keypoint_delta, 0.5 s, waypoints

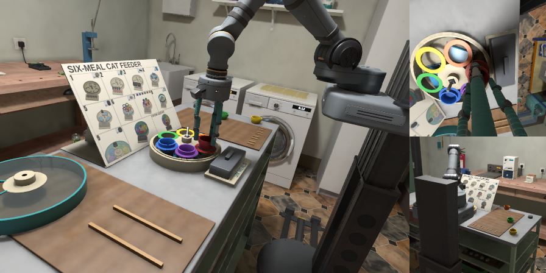R 49 317 746, 0 100 0, 100 0 8, 56. Base. Camera 409, 5 39 92, 99 -13 0

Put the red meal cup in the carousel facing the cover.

R500522500503500501494500500 B500500500
